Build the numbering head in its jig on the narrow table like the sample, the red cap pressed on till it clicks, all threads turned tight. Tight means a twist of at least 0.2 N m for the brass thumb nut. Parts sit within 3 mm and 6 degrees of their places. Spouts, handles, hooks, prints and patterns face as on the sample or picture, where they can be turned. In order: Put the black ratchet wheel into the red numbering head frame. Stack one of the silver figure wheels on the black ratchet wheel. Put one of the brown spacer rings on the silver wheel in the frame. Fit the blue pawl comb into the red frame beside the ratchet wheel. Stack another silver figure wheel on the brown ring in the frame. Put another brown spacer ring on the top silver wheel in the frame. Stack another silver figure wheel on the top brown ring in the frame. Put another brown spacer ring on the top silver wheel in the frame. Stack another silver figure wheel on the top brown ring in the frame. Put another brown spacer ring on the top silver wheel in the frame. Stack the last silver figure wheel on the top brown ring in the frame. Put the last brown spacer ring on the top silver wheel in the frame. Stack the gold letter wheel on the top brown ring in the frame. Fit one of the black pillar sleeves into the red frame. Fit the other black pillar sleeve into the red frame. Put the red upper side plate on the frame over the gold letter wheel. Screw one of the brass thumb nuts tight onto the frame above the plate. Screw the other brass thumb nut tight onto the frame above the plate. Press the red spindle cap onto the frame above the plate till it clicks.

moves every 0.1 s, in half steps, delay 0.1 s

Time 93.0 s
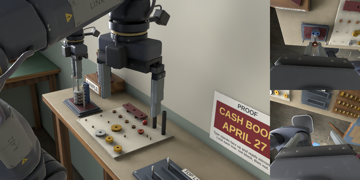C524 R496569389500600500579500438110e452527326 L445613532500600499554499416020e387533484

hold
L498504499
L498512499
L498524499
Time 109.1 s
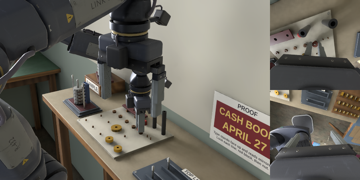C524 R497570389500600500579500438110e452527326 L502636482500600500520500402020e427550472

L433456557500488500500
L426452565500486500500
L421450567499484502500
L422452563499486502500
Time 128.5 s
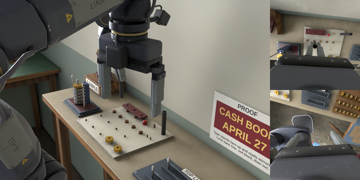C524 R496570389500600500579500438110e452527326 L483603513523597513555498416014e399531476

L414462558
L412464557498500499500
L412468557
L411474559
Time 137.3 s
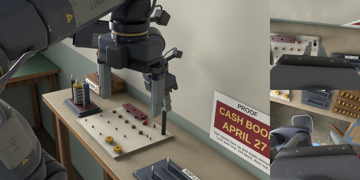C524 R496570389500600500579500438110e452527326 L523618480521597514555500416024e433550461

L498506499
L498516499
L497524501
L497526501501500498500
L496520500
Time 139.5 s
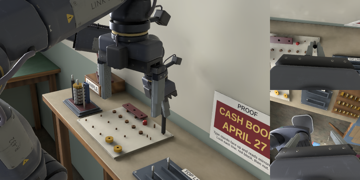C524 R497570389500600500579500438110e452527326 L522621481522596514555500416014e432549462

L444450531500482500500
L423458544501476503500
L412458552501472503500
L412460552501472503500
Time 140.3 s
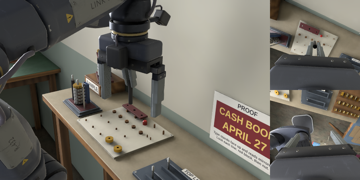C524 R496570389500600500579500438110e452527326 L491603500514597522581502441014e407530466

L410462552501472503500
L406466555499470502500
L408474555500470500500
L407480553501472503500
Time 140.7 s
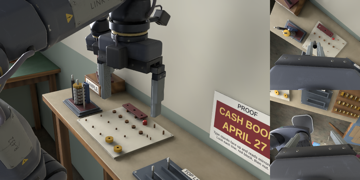C524 R496570389500600500579500438110e452527326 L472596511508597525591503459014e395525466

L410486550501474503500
L424490542502478501500
L447496530502484501500
L467502517502490501500
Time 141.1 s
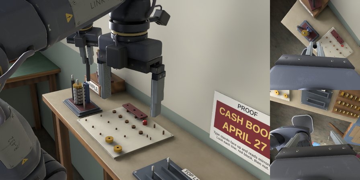C524 R496569389500600500579500438110e452527326 L454593521503596526597504477014e387522466

L484508507
L493510501500498500500
L498506499
hold
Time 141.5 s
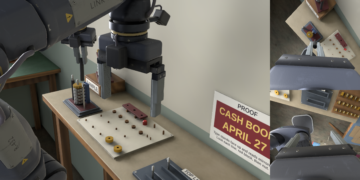C524 R496569389500600500579500438110e452527326 L452595523501596527598504480014e386522466

hold
hold
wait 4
L498506499498500499500
L497516501497500501500
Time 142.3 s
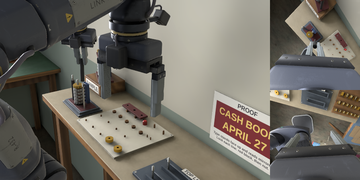C524 R496569389500600500579500438110e452527326 L452596523502596526598504480014e386522466

L500520500
L503520499
L501520498
L498522499499500497500
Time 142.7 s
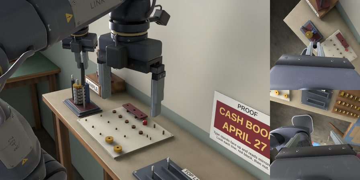C524 R496569389500600500579500438110e452527326 L452601523500597526598505480014e388523468

L494532500499500493500
L492544499499500491500
L494560500
L496570500
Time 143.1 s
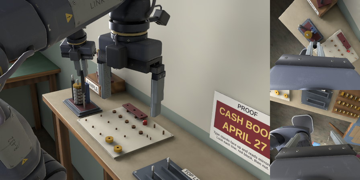C524 R496569389500600500579500438110e452527326 L451608523505597525598500480014e387523468

L496566498
L496552498
L498534499
L498520499
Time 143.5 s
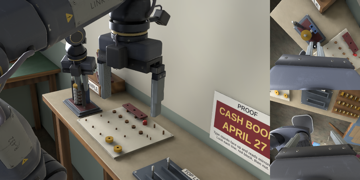C524 R496569389500600500579500438110e452527326 L451622523505597525598500480014e392526472

hold
hold
L498498499
hold
L498498499500500500520
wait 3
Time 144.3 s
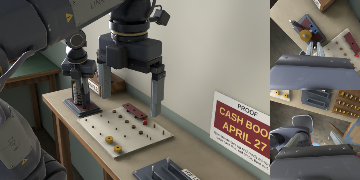C524 R496569389500600500579500438110e452527326 L451623523505597525598500480014e392527472

hold
hold
hold
L496486498498498499500
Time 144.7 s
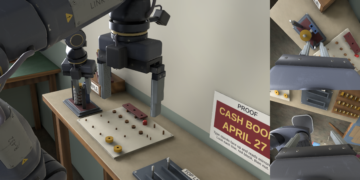C524 R496569389500600500579500438110e452527326 L451623523505597525598500480034e392527472

L497470497498494499500
L499446497496486498500
L506430496492476499500
L524430495490470498500
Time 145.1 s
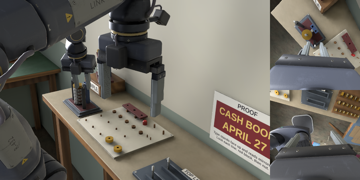C524 R496569389500600500579500438110e452527326 L451615523504597523599499487034e390525470

L545446490490468498500
L571480486490468498500
L587516484488468497500
L589542483488468497500
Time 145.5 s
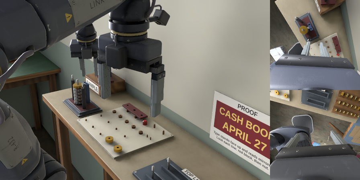C524 R496569389500600500579500438110e452527326 L463607521500599515599498511034e402530471

L585558483490468498500
L580566485491468496500
L577566486491468496500
L574564487491470496500
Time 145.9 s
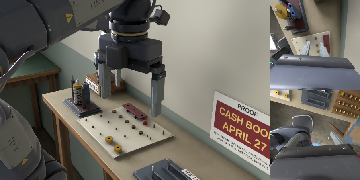C524 R496570389500600500579500438110e452527326 L482619518499600507594498535034e419543474

L573564486491470496500
L559554487493476497500
L542542491494482498500
L524528495
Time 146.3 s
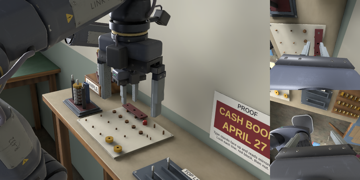C524 R497570389500600500579500438110e452527326 L496632515500600501585500553034e431558476

L507516499
L498506499
hold
L497498501
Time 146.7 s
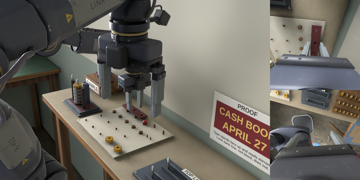C524 R496570389500600500579500438110e452527326 L498636515500600500584500555034e432560476

hold
hold
L496498500500500500508
hold
L498498499
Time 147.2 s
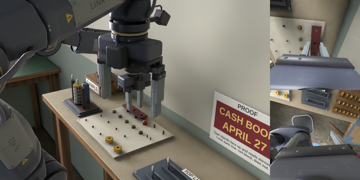C524 R496570389500600500579500438110e452527326 L498636515500600500584500555041e432560476

hold
L498500499
L497506501
L497512501
L497512501
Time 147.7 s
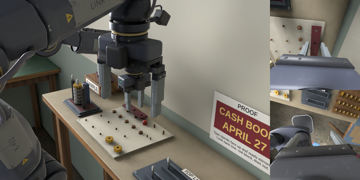C524 R496570389500600500579500438110e452527326 L498637515500600500584500555042e432561476

L498510499
hold
hold
hold
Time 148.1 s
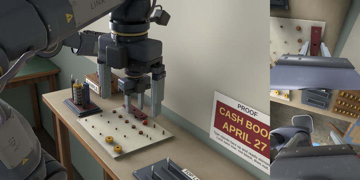C524 R496570389500600500579500438110e452527326 L498639515500600500584500555042e433561476

L498498499500498500460
hold
hold
hold
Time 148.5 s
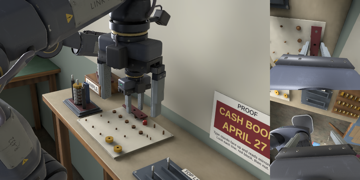C524 R496570389500600500579500438110e452527326 L498638515500600500583500555032e433562476

hold
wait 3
L491488501
L483478504
L466466510
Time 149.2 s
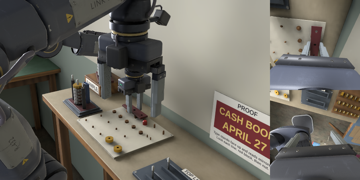C524 R497570389500600500579500438110e452527326 L498637515500600500583500555032e431559476

L446458517
L428448522
L418442525
L418442527
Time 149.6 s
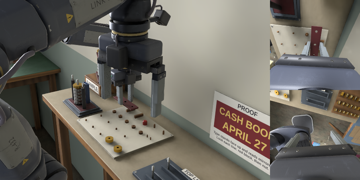C524 R496570389500600500579500438110e452527326 L486628519500600500583500555032e421547477

L416442526
L417444524
L414444525500502500500
L413454527
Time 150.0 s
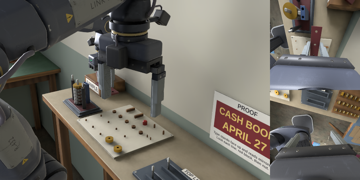C524 R496569389500600500579500438110e452527326 L468616525500600500583500555032e407536477

L408462529
L416476526
L426484524
L451496514
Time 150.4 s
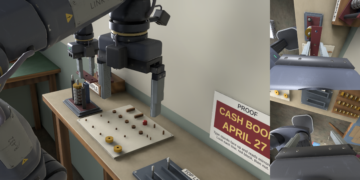C524 R496569389500600500579500438110e452527326 L450610531500600500584499555032e395531477

L471502508
L486506503
L494508500
L498506499
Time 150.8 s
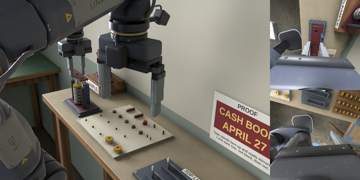C524 R496569389500600500579500438110e452527326 L444611532500600500584500555032e393530477

hold
hold
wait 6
L501498498
hold
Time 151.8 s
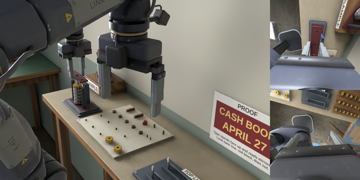C524 R496569389500600500579500438110e452527326 L444612532500600500584500555032e393530477

hold
hold
L496504498
L496512498
L496522498
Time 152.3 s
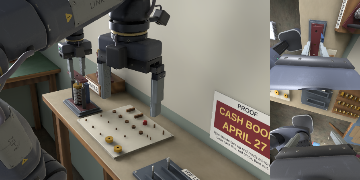C524 R496569389500600500579500438110e452527326 L445613532500600500584500555032e393530478

L499526497
L499522497
L498514499
L498506499
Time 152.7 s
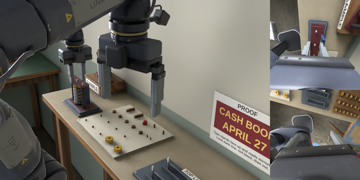C524 R496569389500600500579500438110e452527326 L445618532500600500584500555032e394531478

hold
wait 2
L498498499500500500510
L498498499500500500505
hold
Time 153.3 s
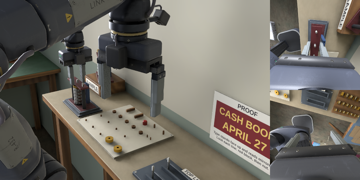C524 R496569389500600500579500438110e452527326 L445618532500600500584500555032e395532479

hold
hold
hold
L500494494
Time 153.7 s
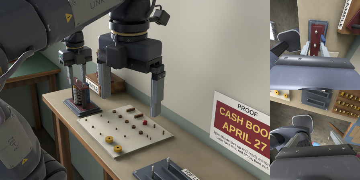C524 R496569389500600500579500438110e452527326 L445618532500600500584500555037e395532479

L503486486
L515474469
L526466446
L537470425
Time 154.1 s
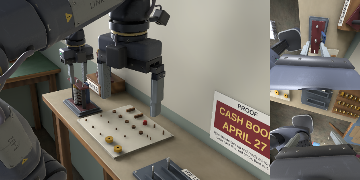C524 R496569389500600500579500438110e452527326 L448614526500600500584500555037e394529475

L545488410e504484469
L548510405
L548528403
L546538409
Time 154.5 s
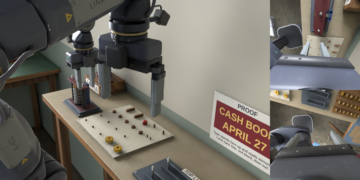C524 R496569389500600500579500438110e452527326 L458615506500600500584500555037e397526468

L545542410
L546544409
L546544409
L545544410
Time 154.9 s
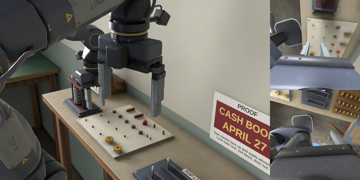C524 R496569389500600500579500438110e452527326 L469625487500600500584500555037e405527462

L544542414
L536538422
L528532438
L519524460
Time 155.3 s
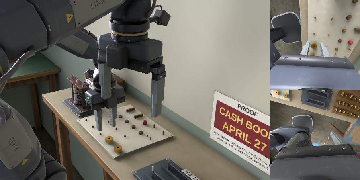C524 R496570389500600500579500438110e452527326 L477633471500600500584500555037e415530456

L508518481
L500510496
L498504499
hold
